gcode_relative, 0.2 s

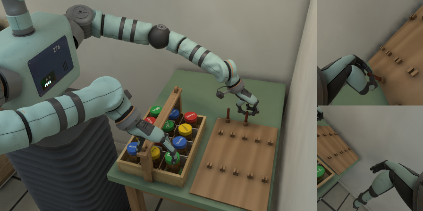R 508 -170 1069, -1 0 -100, 100 0 -1, 81, tips 13 -10 103, 18 89 104, 3 90 105. L 693 267 880, 0 0 -100, -100 -1 0, 1, tips 14 -29 90, 15 -48 92, 5 -36 58. Base. Camera 746 -618 1624, -34 71 -62, 93 36 -9

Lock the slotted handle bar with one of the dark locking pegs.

T2 G91 G1 X-0.5 Y-0.3 Z0.0 A0.0 B0.0 C0.0 S0.0
